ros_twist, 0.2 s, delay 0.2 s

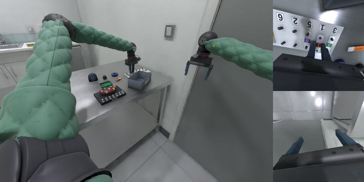R 854 157 134, 0 0 -100, 0 100 0, 110. L 811 677 38, 0 0 -100, -98 21 0, 19. Camera 132 62 429, 64 53 -56, 63 -77 0

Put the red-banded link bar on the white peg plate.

right_twist: {linear: {x: 0.001, y: 0.002, z: -0.001}, angular: {x: 0.00, y: 0.00, z: 0.00}}
right_gripper: {position: 0.110}
left_twist: {linear: {x: 0.004, y: 0.002, z: -0.029}, angular: {x: 0.00, y: 0.00, z: 0.00}}
left_gripper: {position: 0.000}
